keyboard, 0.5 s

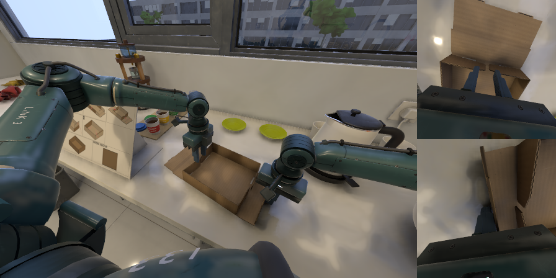R 193 418 224, 0 100 1, -82 0 57, 0. L -33 380 378, 0 100 0, 58 0 82, 33. Base. Head 20 38. Camera 436, 0 62 78, 100 0 0

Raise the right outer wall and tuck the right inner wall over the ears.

R> a20 r34 w13 L> z3
